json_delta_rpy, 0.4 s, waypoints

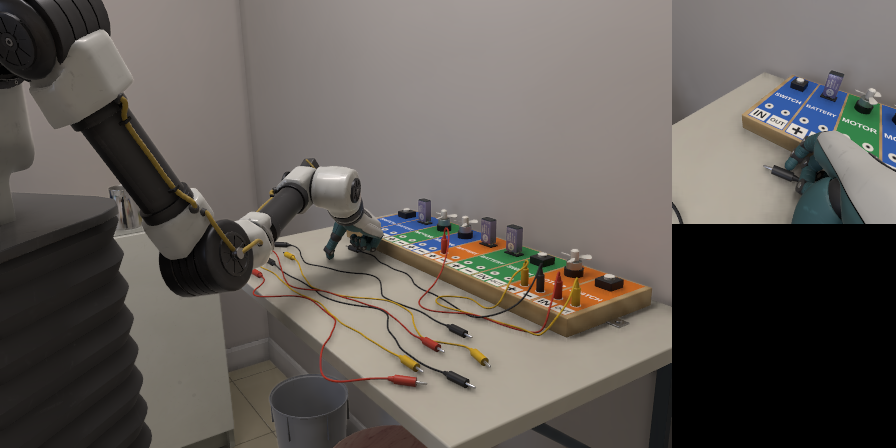R 581 -302 872, 24 42 -87, 87 -50 0, 44, tips 16 6 121, 15 85 120, 6 44 75, -10 40 66, -21 39 60. Base. Camera -509 -701 1261, 90 34 -28, 34 -94 -5

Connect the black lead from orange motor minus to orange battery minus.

{"arm": {"position": {"x": 2.2, "y": 5.2, "z": -11.1}, "rotation": {"roll": -0.1, "pitch": -0.1, "yaw": 0.0}, "grip": 0.34, "thumb": {"thumb_x": 0.4, "thumb_y": 9.1, "thumb_z": -13.4}, "index": {"index_x": 0.6, "index_y": -6.5, "index_z": -12.3}, "middle": {"middle_x": 0.0, "middle_y": 0.0, "middle_z": 0.1}, "little": {"little_x": 0.3, "little_y": 0.0, "little_z": 0.2}}, "base": {"forward": -0.1, "left": 0.0, "turn_left": 0.0}}
